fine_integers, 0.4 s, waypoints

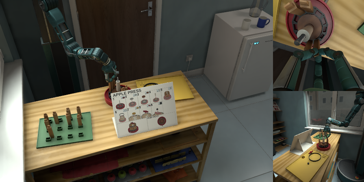R 445 280 158, -4 -3 -100, -15 -99 3, 4, tips 0 -10 153, 8 4 151, -11 6 153. Base. Camera 1909 -59 1344, -71 26 -65, 35 94 -1
44517,28011,15823,31005,-2393,-523,434,0,-1029,15262,762,440,15107,-1067,616,15272,0,0,0

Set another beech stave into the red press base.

44521,28017,15414,31010,-2405,-512,0,0,-821,15193,711,426,15083,-570,518,15069,0,0,-4
